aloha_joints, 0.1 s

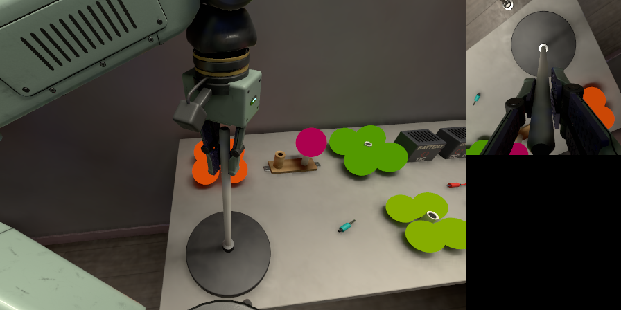R joints -70 116 45 121 42 108 142, 492 -23 322, 0 0 -100, 54 84 -1, 18. Torso joints 609. Base. Head -6 42. Camera 239 -9 565, 74 -8 -67, -11 -99 0
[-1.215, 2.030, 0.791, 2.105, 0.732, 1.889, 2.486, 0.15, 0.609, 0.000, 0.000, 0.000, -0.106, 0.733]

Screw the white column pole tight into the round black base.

[-1.215, 2.030, 0.791, 2.105, 0.733, 1.891, 2.488, 0.08, 0.609, 0.000, 0.000, 0.000, -0.107, 0.733]
